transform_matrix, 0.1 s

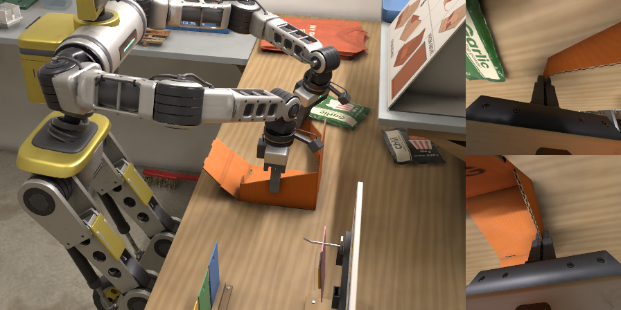R 477 -114 57, -4 0 -100, 2 -100 0, 2. L 497 223 39, -25 14 -96, -47 -88 -1, 2. Base. Camera 631 -1392 950, -16 83 -53, 98 20 1
right matrix: 0.999 0.020 -0.036 0.477 0.020 -1.000 0.000 -0.114 -0.036 0.000 -0.999 0.057; gripper: 0.002
left matrix: 0.845 -0.474 -0.250 0.497 -0.452 -0.881 0.143 0.223 -0.288 -0.008 -0.958 0.039; gripper: 0.002
base: 0.000 0.000 0.000

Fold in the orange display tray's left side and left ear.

right matrix: 0.999 0.018 -0.036 0.476 0.018 -1.000 -0.001 -0.114 -0.036 0.000 -0.999 0.050; gripper: 0.000
left matrix: 0.937 -0.196 -0.289 0.477 -0.186 -0.981 0.062 0.207 -0.295 -0.004 -0.955 0.039; gripper: 0.000
